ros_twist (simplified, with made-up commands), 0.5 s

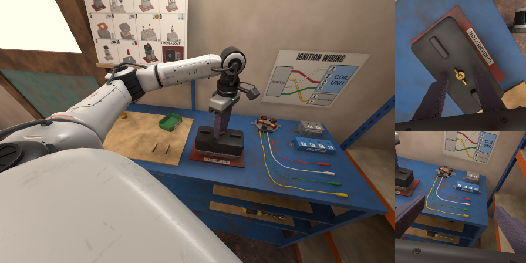R 382 -254 358, 73 47 -50, 57 -82 5, 128. L 491 253 122, 0 0 -100, -100 -7 0, 46. Base. Head 42 43. Camera 132 56 493, 54 49 -68, 67 -74 0

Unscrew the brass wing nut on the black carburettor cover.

right_twist: {linear: {x: 0.000, y: 0.000, z: 0.000}, angular: {x: 0.00, y: 0.00, z: 0.00}}
right_gripper: {position: 0.128}
left_twist: {linear: {x: 0.000, y: 0.000, z: -0.005}, angular: {x: 0.01, y: -0.01, z: 1.35}}
left_gripper: {position: 0.046}
cmd_vel: {linear: {x: 0.000, y: 0.000}, angular: {z: 0.000}}
head: {pan: 0.00, tilt: 0.00}
